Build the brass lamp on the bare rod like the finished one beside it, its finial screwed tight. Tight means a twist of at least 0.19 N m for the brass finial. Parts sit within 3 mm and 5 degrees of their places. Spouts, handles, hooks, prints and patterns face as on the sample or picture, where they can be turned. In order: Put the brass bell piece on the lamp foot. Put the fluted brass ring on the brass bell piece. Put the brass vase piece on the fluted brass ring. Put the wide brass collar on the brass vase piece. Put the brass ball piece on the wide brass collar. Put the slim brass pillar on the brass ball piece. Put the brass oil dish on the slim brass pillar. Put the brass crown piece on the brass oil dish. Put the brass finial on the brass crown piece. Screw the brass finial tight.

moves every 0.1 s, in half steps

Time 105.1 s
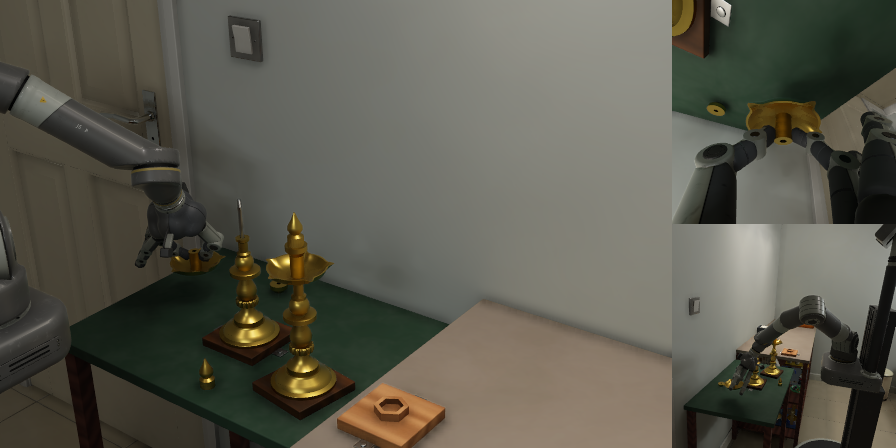C524 R422715713511586550402500522016t500478675i530606672m500518677r470601674e333602663

R519402467500512500500e489440455
R520404465500514500500i500502498r500498501e485444452
R518404466500514500500e484450451
R516404467498516499500
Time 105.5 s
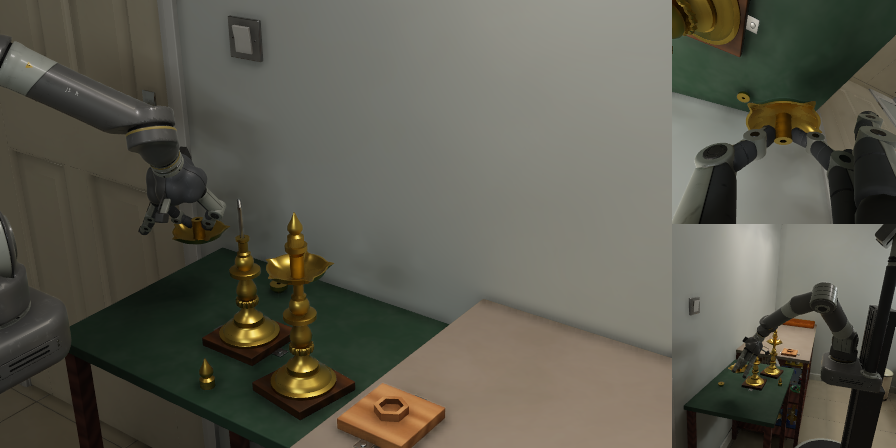C524 R427694705516586549405500531016t500478675i530603673m500518677r470597676e330590653

R518402469498518499500
R519404467500520500500e475472457
R523404465500524500500
R525408462500526500500
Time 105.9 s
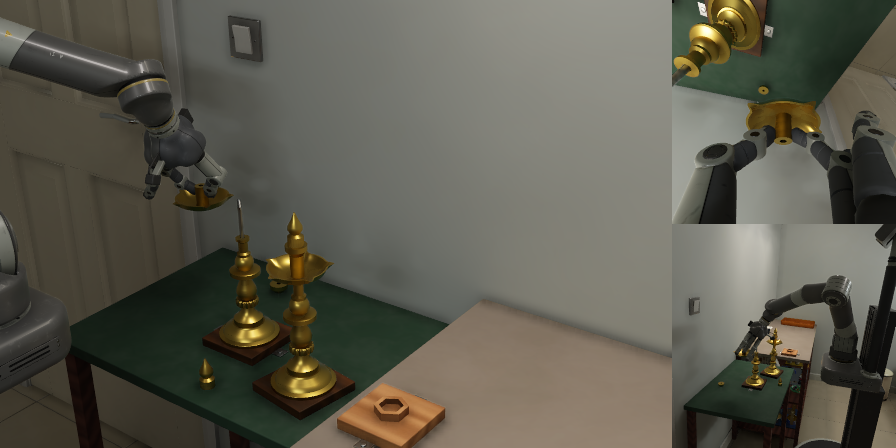C524 R431673698523586546411500546016t500478675i530601674m500518677r470597676e324583643

R529412457500528500500
R539424447498530499500
R548436441498532499500
R553456437500530500500
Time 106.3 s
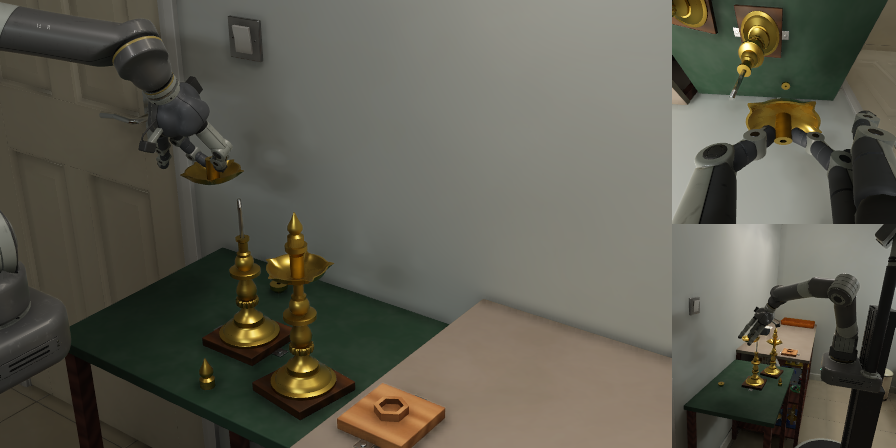C524 R439657686533586539423500564016t500478675i530601674m500518677r470597676e322581639

R554474436500526500500
R546490444498518499500
R532498459498510499500
R519502477500506500500
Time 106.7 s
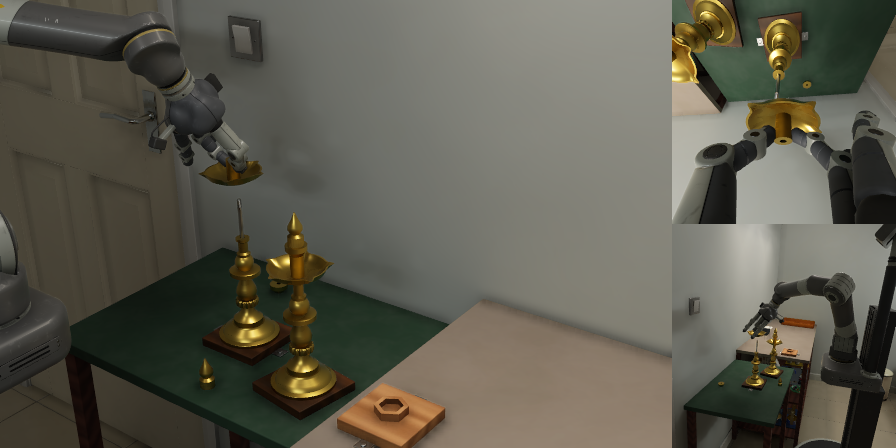C524 R450654674538586534433500575016t500478675i530601674m500518677r470597676e326581641

R509502487
R505502494498502499500
hold
hold
